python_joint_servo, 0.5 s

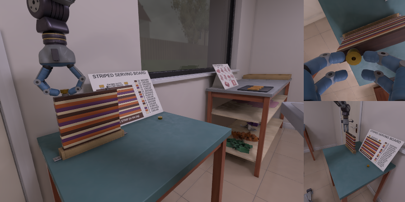R joints -5 49 76 0 56 132, 855 62 1054, -1 0 -100, -60 -80 1, 29, tips 18 -22 130, 18 23 130, -18 20 130, -18 -20 130. Torso joints 558. Base. Camera 385 331 1132, 48 -85 -23, -87 -49 -4
arm.servo_j([-0.092, 0.851, 1.332, 0.003, 0.970, 2.300])
arm.gripper.move(0.029)
arm.move_thumb(0.018, -0.022, 0.130)
arm.move_index(0.018, 0.023, 0.130)
arm.move_middle(-0.018, 0.020, 0.130)
arm.move_ring(-0.018, -0.020, 0.130)
torso.move(0.558)
base.move(0.000, 0.000, 0.000)

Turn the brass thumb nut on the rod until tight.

arm.servo_j([-0.061, 0.841, 1.354, 0.004, 0.955, 1.121])
arm.gripper.move(0.028)
arm.move_index(0.018, 0.022, 0.130)
arm.move_middle(-0.018, 0.021, 0.131)
arm.move_ring(-0.018, -0.021, 0.130)
